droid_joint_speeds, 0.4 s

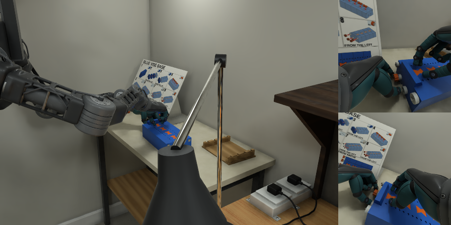R joints 64 20 -85 85 25 -49 77, 627 62 78, 16 29 -95, 96 17 21, 19, tips 15 30 124, 24 64 125, 6 64 125, -10 40 66. L joints 16 14 -14 89 34 -50 33, 626 129 18, 12 -63 -77, -98 -18 0, 16, tips 15 -26 124, 15 -70 126, 6 -44 74, -10 -40 66. Torso joints 427. Base. Camera 271 -1178 595, 29 89 -34, 95 -31 0

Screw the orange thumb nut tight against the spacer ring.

[0.00, 0.00, 0.00, 0.01, 0.00, 0.00, 0.00, 0.64, 0.000, 0.000, 0.000, 0.000, 0.000, 0.000, 0.000, 0.000, 0.000, 0.000, 0.000, 0.000, 0.09, -0.01, 0.00, -0.07, 0.02, -0.03, -0.01, 0.84, 0.002, 0.007, 0.001, 0.001, 0.004, -0.001, 0.000, 0.000, 0.000, 0.000, 0.000, 0.000, 0.000, 0.000, 0.000, 0.000]
